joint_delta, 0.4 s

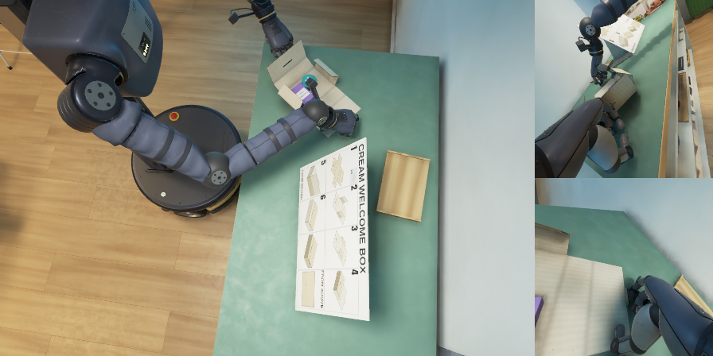R joints 42 14 -47 70 28 -60 23, 636 -66 -2, -7 4 -100, 96 28 -6, 29, tips 16 16 107, 16 77 108, 6 43 74, -10 40 66, -22 39 60. L joints 2 43 -24 111 63 -48 -35, 439 173 11, 14 -15 -98, -54 82 -20, 1, tips 18 -35 105, 19 -59 106, 6 -43 73, -10 -40 65, -21 -39 59. Torso joints 691. Base. Camera 500 -581 1121, -7 28 -96, 100 5 -5

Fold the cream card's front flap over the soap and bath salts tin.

R501498499493502501497501t500500500i499502501m500500500r500500499l500500500 L521412516519370494644507t500504502i499495502m500500502r500500502l500500501 B500500500
